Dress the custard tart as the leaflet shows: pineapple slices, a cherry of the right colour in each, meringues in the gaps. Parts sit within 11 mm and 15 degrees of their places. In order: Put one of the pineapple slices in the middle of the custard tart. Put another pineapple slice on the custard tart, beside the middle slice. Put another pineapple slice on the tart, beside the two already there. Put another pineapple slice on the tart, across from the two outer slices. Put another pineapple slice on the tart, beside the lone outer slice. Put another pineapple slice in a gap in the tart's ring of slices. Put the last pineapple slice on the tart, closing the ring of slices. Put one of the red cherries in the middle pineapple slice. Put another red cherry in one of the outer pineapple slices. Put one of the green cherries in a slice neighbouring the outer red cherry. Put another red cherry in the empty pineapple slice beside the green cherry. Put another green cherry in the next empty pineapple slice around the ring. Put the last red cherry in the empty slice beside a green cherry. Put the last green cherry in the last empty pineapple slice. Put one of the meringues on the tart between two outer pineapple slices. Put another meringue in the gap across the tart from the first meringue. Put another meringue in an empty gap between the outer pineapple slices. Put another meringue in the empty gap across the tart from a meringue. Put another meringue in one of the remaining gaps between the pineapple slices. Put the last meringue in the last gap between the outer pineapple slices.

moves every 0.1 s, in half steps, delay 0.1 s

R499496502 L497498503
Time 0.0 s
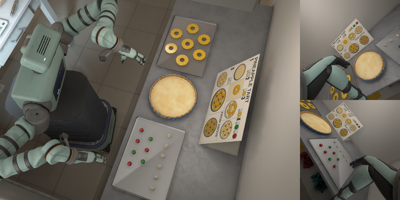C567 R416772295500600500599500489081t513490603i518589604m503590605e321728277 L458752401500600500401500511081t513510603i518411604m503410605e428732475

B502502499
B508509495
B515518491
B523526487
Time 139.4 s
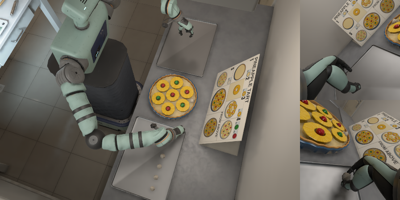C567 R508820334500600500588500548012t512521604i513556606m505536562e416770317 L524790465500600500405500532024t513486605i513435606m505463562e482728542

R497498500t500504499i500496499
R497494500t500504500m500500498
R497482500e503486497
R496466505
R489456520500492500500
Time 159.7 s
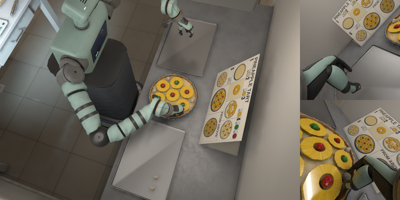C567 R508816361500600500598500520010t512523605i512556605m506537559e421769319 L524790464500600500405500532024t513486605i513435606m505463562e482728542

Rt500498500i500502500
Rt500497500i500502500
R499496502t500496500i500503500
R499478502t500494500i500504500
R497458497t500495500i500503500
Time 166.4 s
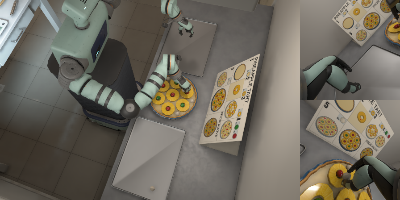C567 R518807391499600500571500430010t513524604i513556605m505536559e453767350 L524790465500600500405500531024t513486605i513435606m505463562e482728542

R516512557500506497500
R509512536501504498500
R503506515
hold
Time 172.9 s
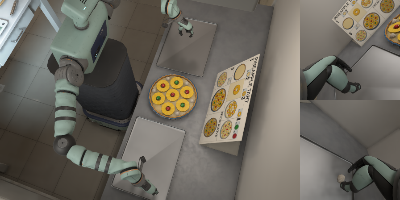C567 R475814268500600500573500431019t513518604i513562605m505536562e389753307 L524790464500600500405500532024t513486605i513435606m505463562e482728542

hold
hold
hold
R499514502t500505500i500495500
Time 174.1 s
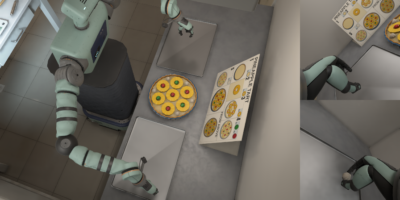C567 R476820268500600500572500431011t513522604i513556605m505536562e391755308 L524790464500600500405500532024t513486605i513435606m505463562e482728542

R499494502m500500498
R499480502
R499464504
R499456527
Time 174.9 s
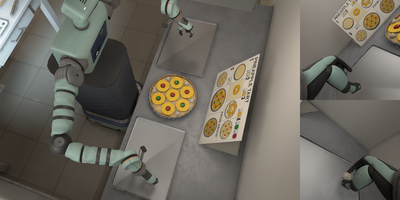C567 R476811279500600499573500432010t512523604i513556605m505536559e387749307 L524790464500600500405500532024t513486605i513435606m505463562e482728542

R507482609
R507484609502498501500
R507488612
R507492612502498501500
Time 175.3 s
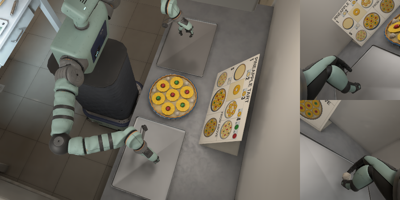C567 R478807305500600499574499433010t512523604i513556605m505536559e388747307 L524790464500600500405500532024t513486605i513435606m505463562e482728542

R507492609
R506494610502498501500
R506496610
R507496609500498500500
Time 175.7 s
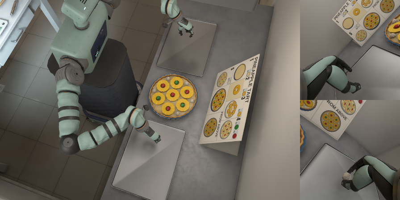C567 R480806329500600500575500433010t512523604i513556605m505536559e395753308 L524790464500600500405500532024t513486605i513435606m505463562e482728542

R507498609
R507502609502498501500
R506504607
R506506597500498500500
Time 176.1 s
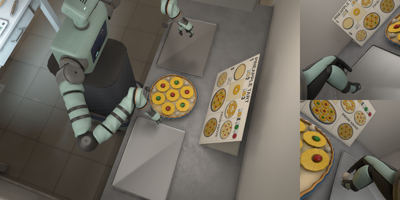C567 R482807353500600500575500434010t512523604i513555605m505536559e410762312 L524790464500600500405500531024t513486605i513435606m505463562e482728542

R504508583
R502512561
R500514538503498500500
R499508517
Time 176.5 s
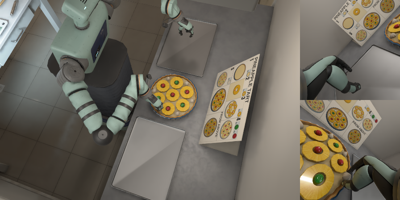C567 R483809369500600500576500435010t512523604i513555605m505536559e425768320 L524790465500600500405500532024t513486605i513435606m505463562e482728542

hold
hold
hold
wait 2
R497498497
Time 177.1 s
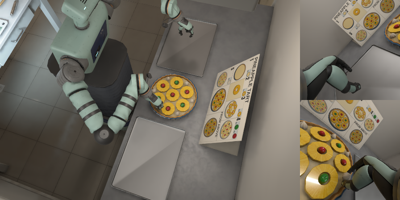C567 R483810370500600501576500435010t512523604i513555605m505536559e426769321 L524790465500600500405500532024t513486605i513435606m505463562e482728542

hold
hold
hold
R497510500
R497522500
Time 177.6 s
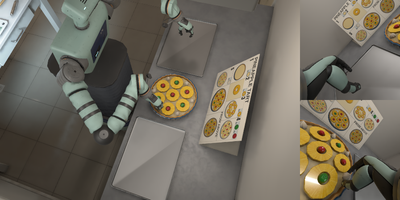C567 R483810370500600501576500435010t512523604i513555605m505536559e425769321 L524790464500600500405500532024t513486605i513435606m505463562e482728542

R497524500498500499500
R500518500
R499508502
hold
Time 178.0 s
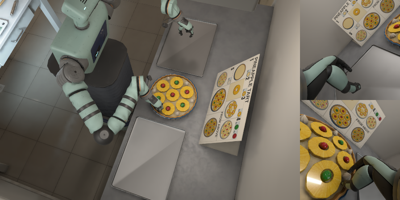C567 R483816370500600500576500435010t512523604i513555605m505536559e424772322 L524790464500600500405500532024t513486605i513435606m505463562e482728542

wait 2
Rt500501500i500498500
R498498499t500501500i500500501
Rt500499500i500501500
R497500500t500498500i500502500
Rt500498500i500503500
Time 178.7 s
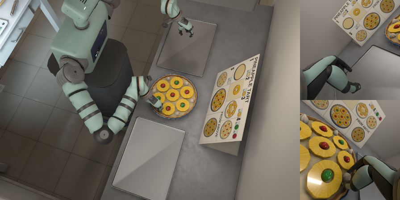C567 R483816370501600500576499435011t512522604i513556606m505536559e424773322 L524790465500600500405500532024t513486605i513435606m505463562e482728542

R497496500t500497500i500504500
R497478500t500497500i500505500
R500458497
R497448482500494500500m500500501
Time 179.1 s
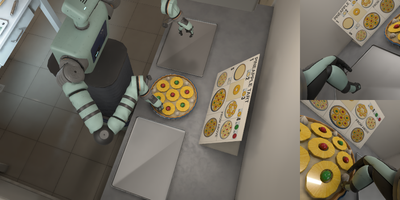C567 R483813370501600500576499435016t512519604i513560605m505536559e424772322 L524790464499600500405500532024t513486605i513435606m505463562e482728542

R490446461500490500500m500500502
R486450437500486500500
R484456418500484500500t501499500m500500502
R481462410500484500500
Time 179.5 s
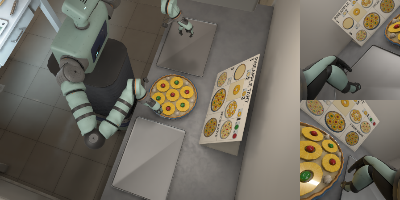C567 R481803359501600500582499442018t512518604i513561605m505536561e417763315 L524790465500600500405500532024t513486605i513435606m505463562e482728542

R482466408500484500500
R483470406500482500500
R483472406499482502500
R482474408500482500500
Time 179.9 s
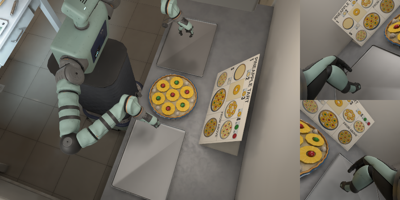C567 R478796339500600500588500453018t513518604i513561605m505536562e397751308 L524790464500600500405500532024t513486605i513435606m505463562e482728542

R482474408500484500500
R484476415500486500500
R487480427500486500500
R490486446498490499500
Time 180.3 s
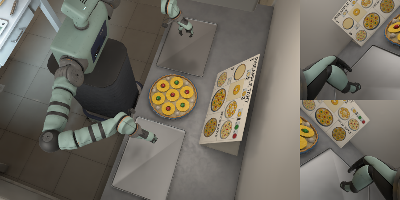C567 R474791319500600500593500464018t513518604i513561605m505536562e382738308 L524790464500600500405500532024t513486605i513435606m505463562e482728542

R492490462498494499500
R494492482
R495494496500498500500
hold
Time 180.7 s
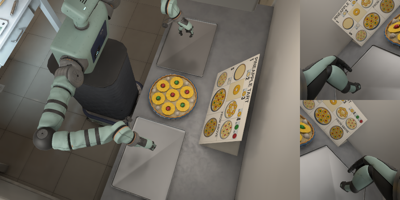C567 R473790312500600500595500468018t513518604i513561605m505536562e378733309 L524790464500600500405500532024t513486605i513435606m505463562e482728542

hold
R499498502
hold
hold
hold
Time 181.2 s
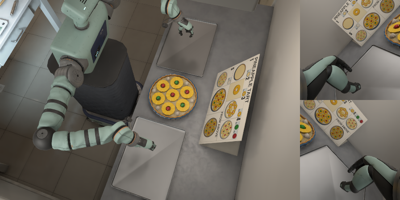C567 R473790312500600500595500469018t513518604i513561605m505536562e378732309 L524790464500600500405500532024t513486605i513435606m505463562e482728542

hold
hold
hold
hold
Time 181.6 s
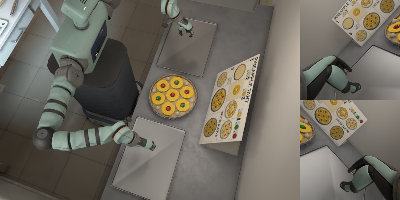C567 R473790312500600500595500469018t513518604i513561605m505536562e378732309 L524790464500600500405500532024t513486605i513435606m505463562e482728542

hold
hold
hold
hold
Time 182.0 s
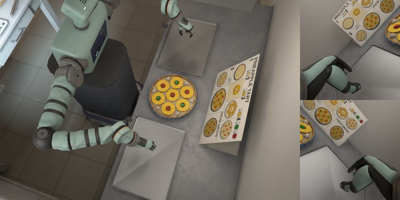C567 R473790312500600500595500469018t513518604i513561605m505536562e378732309 L524790464500600500405500532024t513486605i513435606m505463562e482728542

done
